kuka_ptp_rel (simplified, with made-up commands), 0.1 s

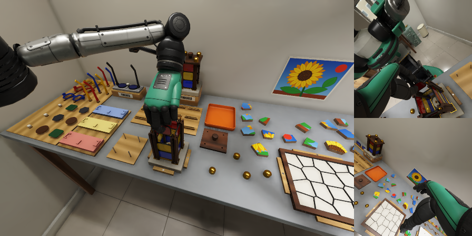R joints 127 80 -66 109 -87 105 -151, 408 -364 418, 1 0 -100, 100 -1 1, 96, tips 15 -12 123, 21 106 124, 4 106 125, -13 107 122, -28 104 102. L joints 113 29 -96 88 134 -114 -124, 410 100 195, -4 -2 -100, 99 -16 -4, 0, tips 15 -39 124, 24 -54 126, 7 -53 125, -10 -43 56, -22 -41 51. Torso joints 207. Base. Head 9 33. Camera 162 13 460, 72 13 -68, 15 -99 -3

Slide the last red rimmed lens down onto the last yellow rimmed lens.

L: PTP_REL {A1 -0.43, A2 0.02, A3 -0.08, A4 0.15, A5 -0.41, A6 0.34, A7 -0.10}
